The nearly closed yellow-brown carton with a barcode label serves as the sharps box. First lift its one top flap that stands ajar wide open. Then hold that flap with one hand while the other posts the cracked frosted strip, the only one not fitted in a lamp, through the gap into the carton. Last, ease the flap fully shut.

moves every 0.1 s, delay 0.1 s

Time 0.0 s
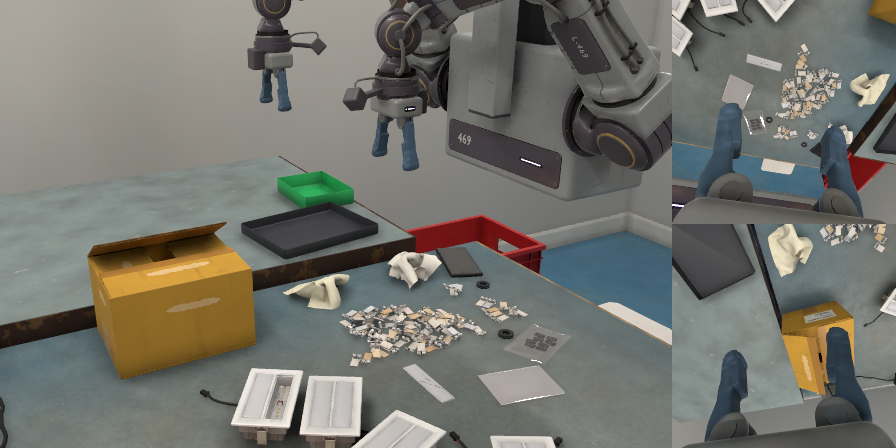C521 R472571584500600500545500411072e523498555 L521576510500600500454500589072e559503467

hold
B498500496
B494498485
B487497469
B480496454
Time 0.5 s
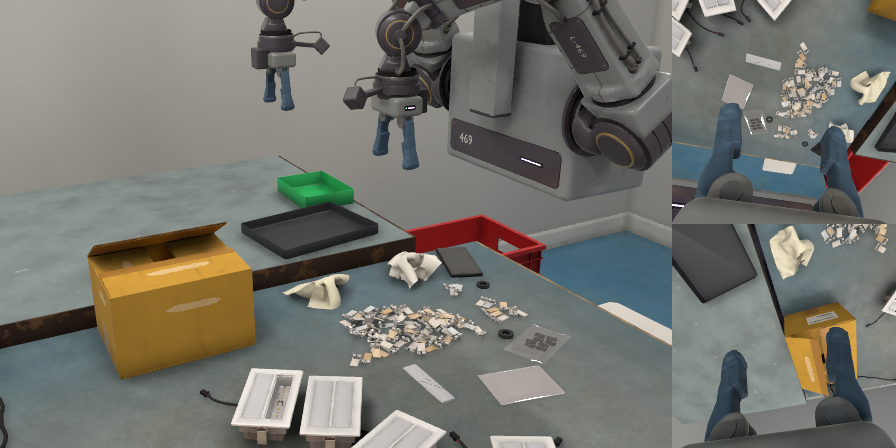C521 R474571588500600500543500410072e524498556 L522576512500600500457500590072e559503468

B475495442
B471494433
B468494426
B467494424
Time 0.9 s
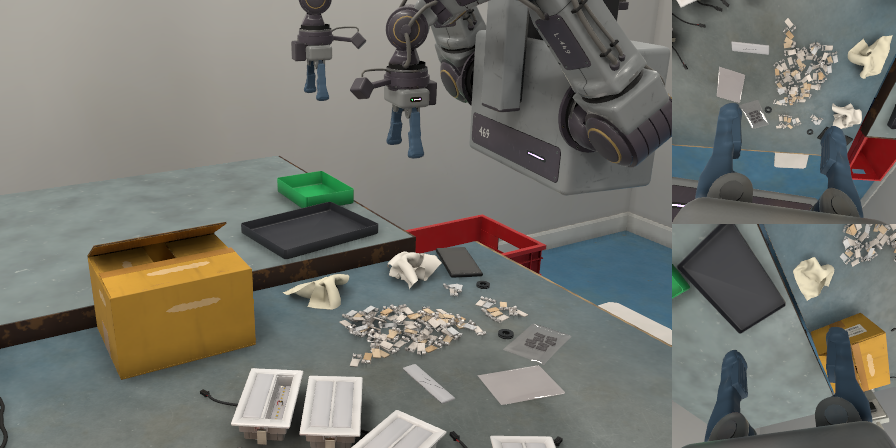C521 R494570612500600500527500404072e536498571 L528576529500600500473500596072e557503478

B468495425
B470495430
B473495438
B478496450
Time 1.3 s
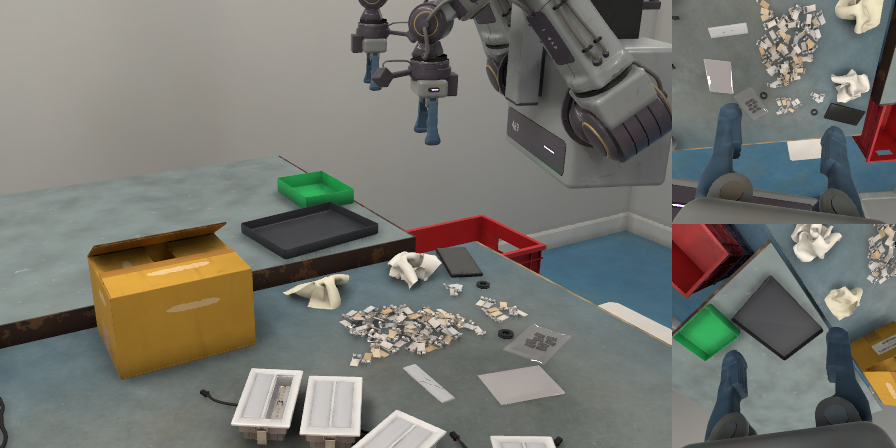C521 R524571635500600500507500400072e557498587 L539576548500600500493500600072e557503492

B485497464
B492498479
hold
hold
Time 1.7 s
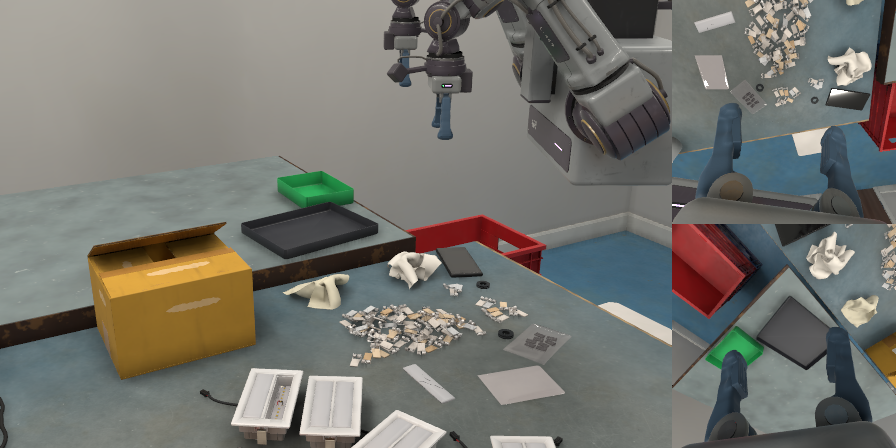C521 R538571644500600500497500400072e569498594 L546577555500600500502500600072e559503499

hold
hold
hold
hold
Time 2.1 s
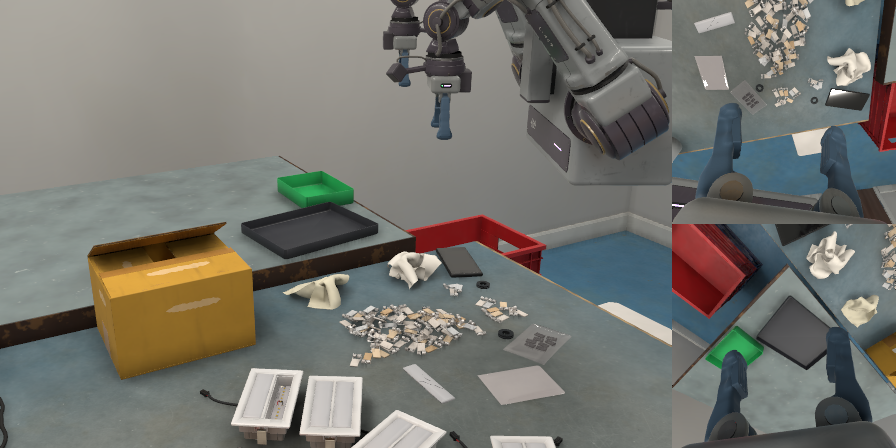C521 R538571644500600500497500400072e568498594 L545576555500600500502500600072e558503499

L499507495500503500468
L497516488499507499500
L494528479499511498500
L492537471499515498500
L491545466499519498500
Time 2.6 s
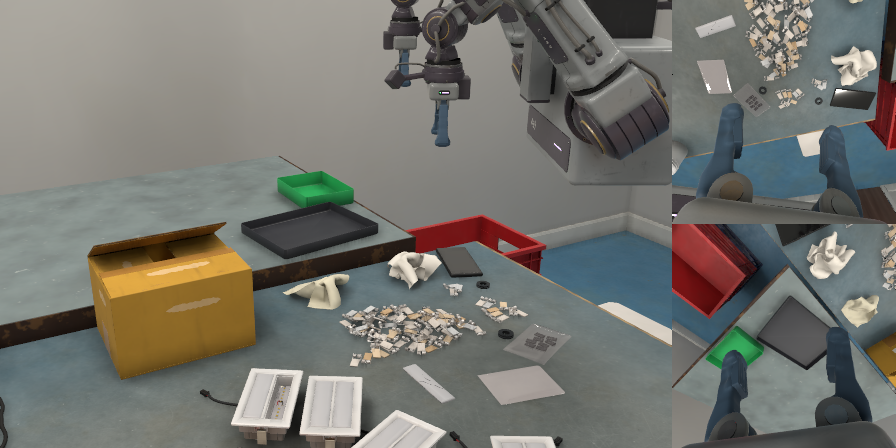C521 R538571644500600500497500400072e568498594 L545580552501600499508501600066e557504498

L490551461498522497500
L489555459498523497500
L489556457498523497500
L489556457498524497500
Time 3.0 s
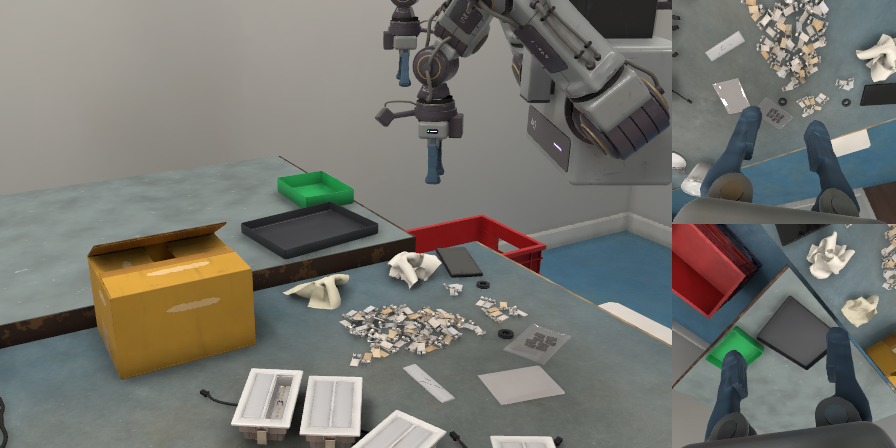C521 R538570644500600500497500400072e569498594 L541595541503600497529501596040e551509493

L489556457498524497500
L489556457498524497500e479529490
L488556457498524498500e479531490
L488556457498524498500
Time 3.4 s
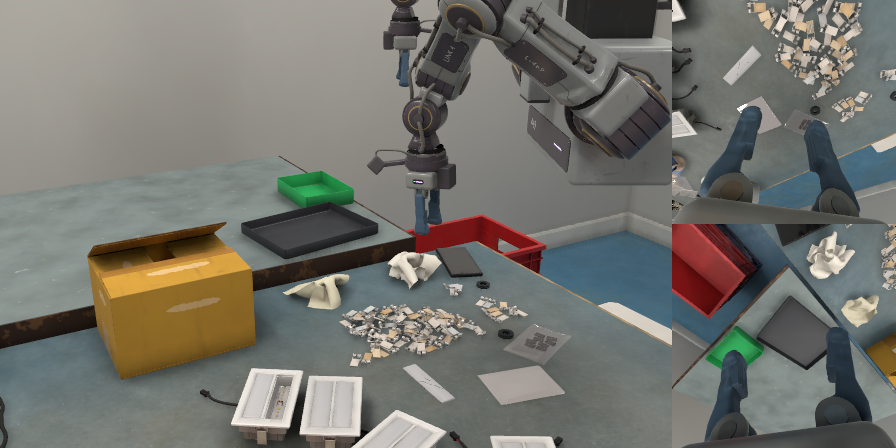C521 R538570644500600500497500400072e569498594 L537613528506600494552502585040e544517489

L489557458498524498500
L490560463498524498500
L492562470498524497500
L494560480498522498500
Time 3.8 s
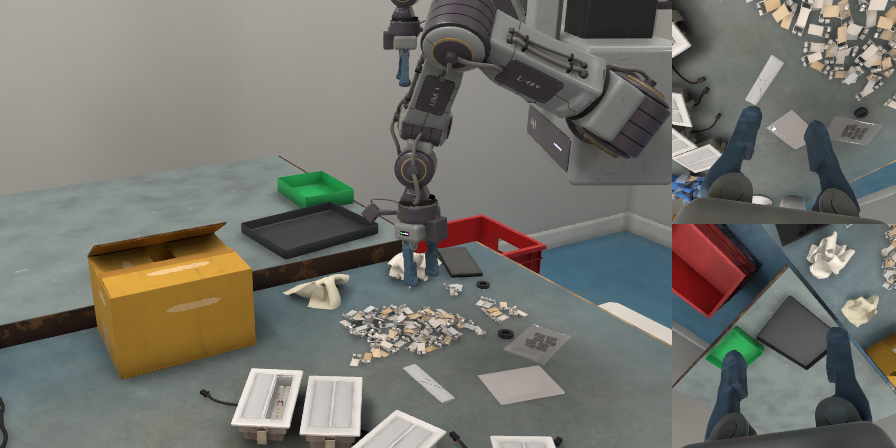C521 R538570644500600500497500400072e568498594 L534630515507599491572501569040e538527487

L496556488498520498500
L498545495498516499500
L499535498499512499500
L499521500
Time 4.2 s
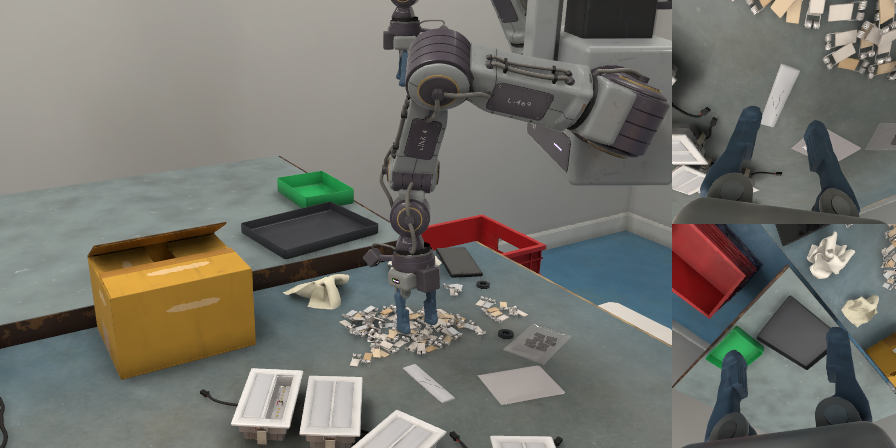C521 R538570644500600500497500400072e568498594 L532648510508599487586500552040e533540491

L500511500500504500500
hold
hold
hold
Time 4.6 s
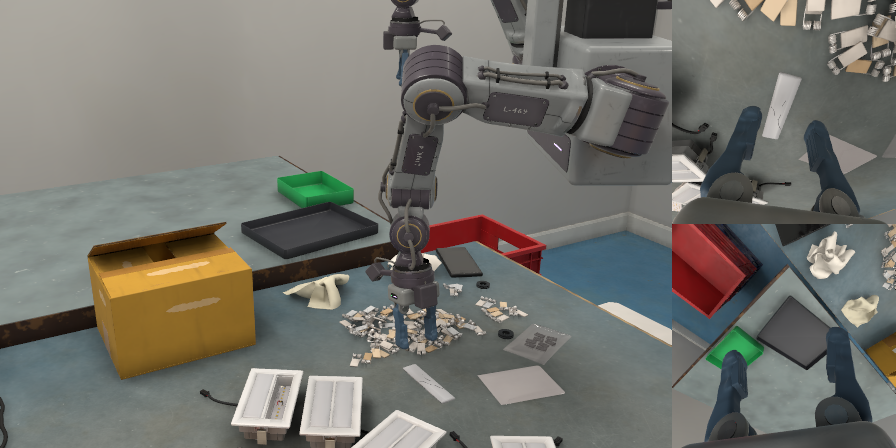C521 R538571644500600500497500400072e568498594 L532654510508599486589500546040e533545494

hold
L500509500
L500519500
L500527500
L500528500
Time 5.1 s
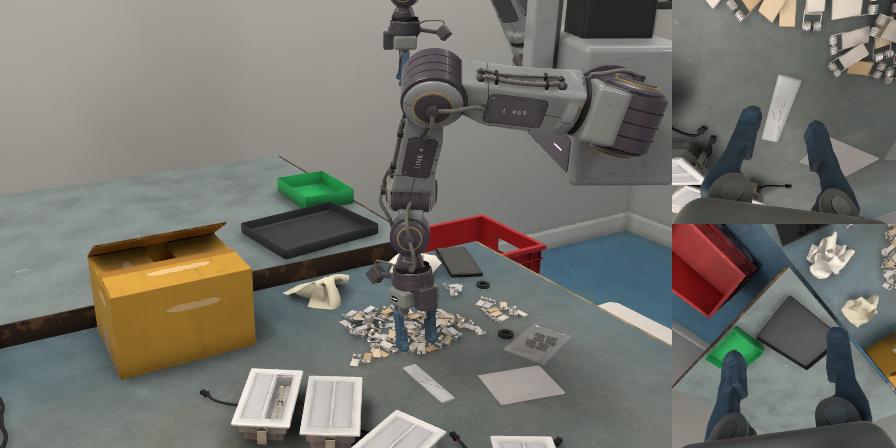C521 R538571644500600500497500400072e568498594 L532656510508599486589500546040e532547494

L500525500
L500522500
L500519500
L500517500
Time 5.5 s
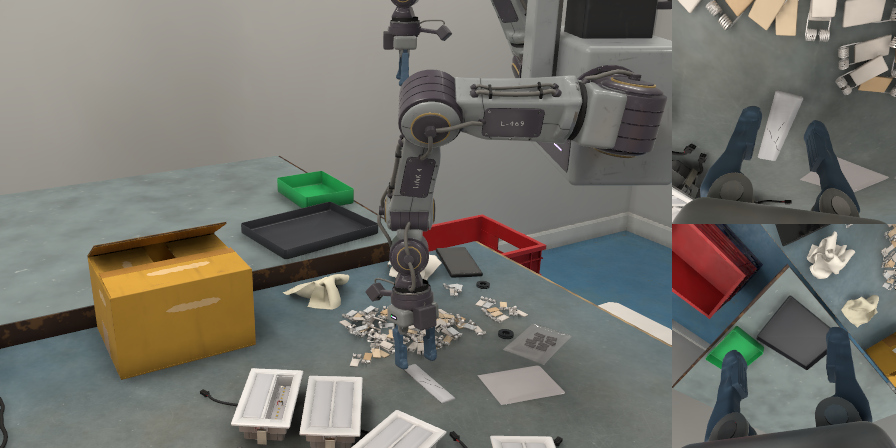C521 R538570644500600500497500400072e568498594 L532664510508599486589500546040e532554496

hold
L500506500
hold
hold
hold
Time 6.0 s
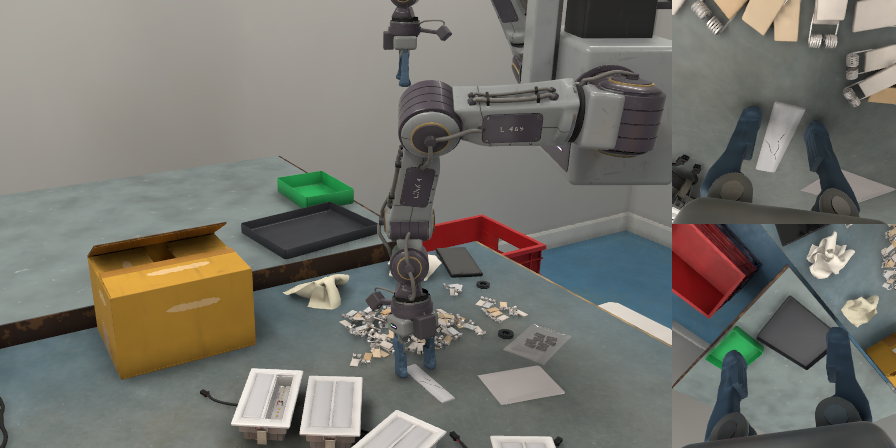C521 R538571644500600500497500400072e568498594 L532667510507599486589500546040e532557497

L501504500500500500490
L501504500500500500490
L501504500500500500490
hold
L501504500500500500490
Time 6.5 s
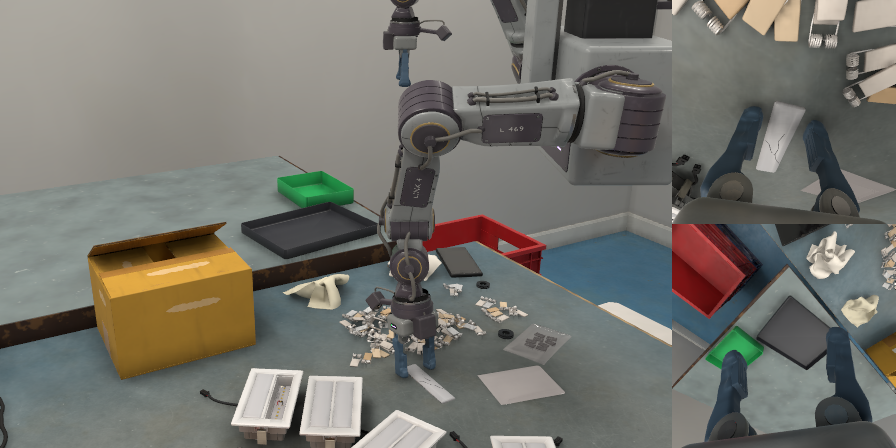C521 R537571644500600500497500400072e568498594 L532667510507599486589500546034e532557497

L501504501500500500490
hold
hold
L501504500500500500496
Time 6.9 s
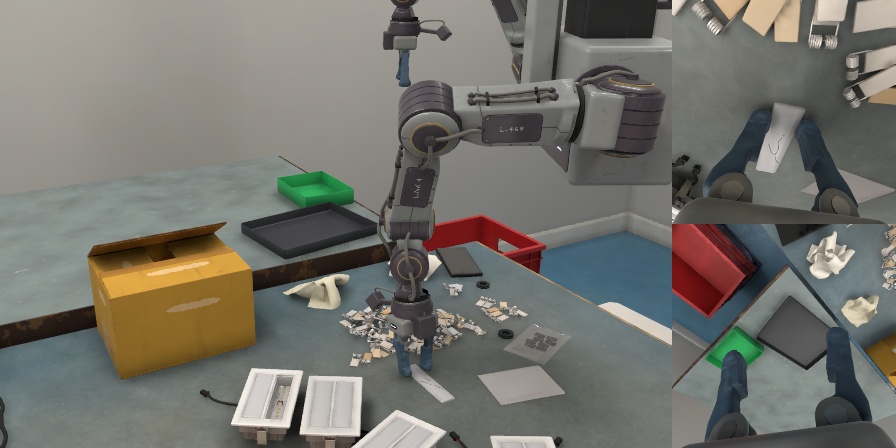C521 R538571644500600500497500400072e568498594 L532667510507599486589500546024e532557497

hold
R499501497499501500462 L501500500e500501495
R497503491496502501500 L501493500
R494507481492505501500 L501481500501499501500
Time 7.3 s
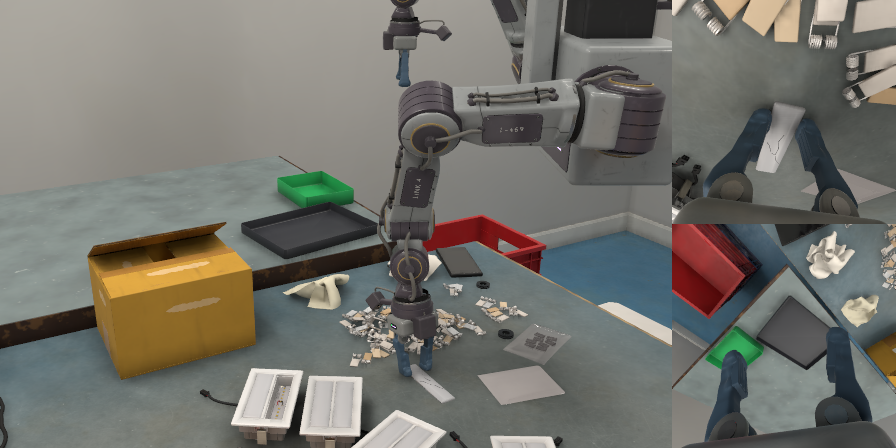C521 R537571643500600500497500400071e568498594 L532667510507599486589500546023e532557496

R491511471488507502500 L500468500503498503500
R488515462484510502500 L498455501507497505500
R486517455481512503500 L496443501510496507500
R484518451479513503500 L492434500512495508500
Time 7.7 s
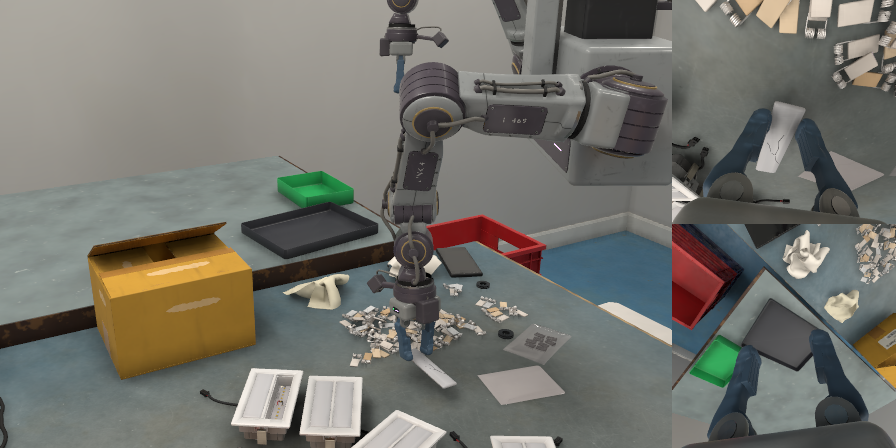C521 R534574635498599487490487401040e570498596 L532658510504599490588501548023e532550493

R483519449478513503500 L485429497513495509500
R482519448478513503500 L475431494514494510500
R483519447478513504500 L464435490515494510500e532455446
R482518447477514504500 L455441487515494510500e533467447
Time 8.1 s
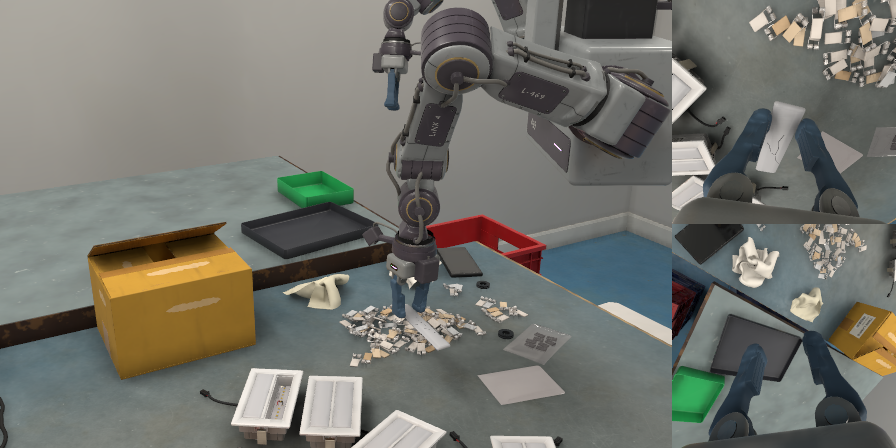C521 R529580619491594467477466409034e570497601 L527637509494600504585503553023e537532480

R483518448477514504500 L448445484515495510500
R482518448477514504500 L443449482514495510500
R482518449478514504500 L441451481514494510500
R482518449478514503500e479515513 L440451480514494511500
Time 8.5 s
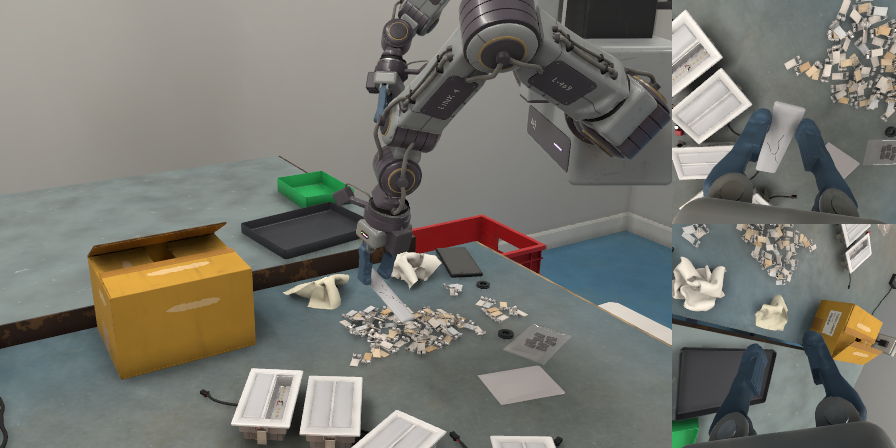C521 R523586603481583448467445424034e568499607 L512620505484597519581502558023e546523465

R482518449478514504500e476518512 L440451480514494511500
R483518449477514504500 L440451480514494511500
R482517449477514504500 L440452480514494510500
R482517450477514503500 L443454481513495510500
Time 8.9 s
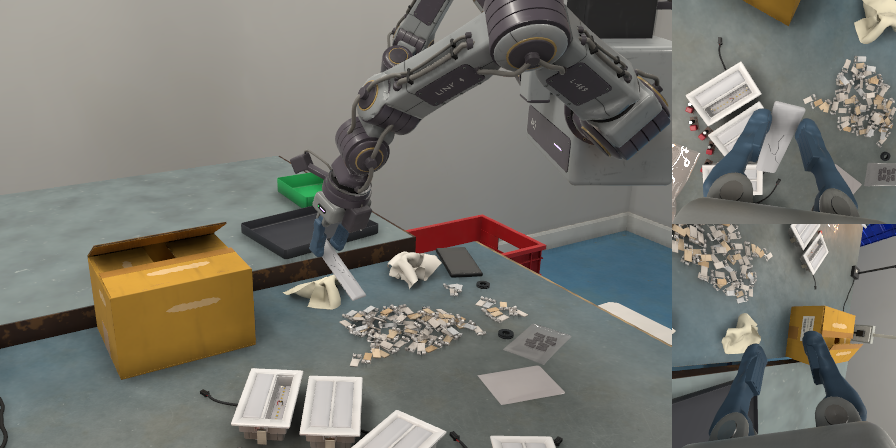C521 R517591588470568434460428444034e561503610 L493605499472591531577502564023e552521457

R482517450478514503500 L448458482512495509500
R482517451478514504500 L456465485510496508500
R482518451478514504500 L467473488507497506500
R482518452478515504500 L478482492505498505500
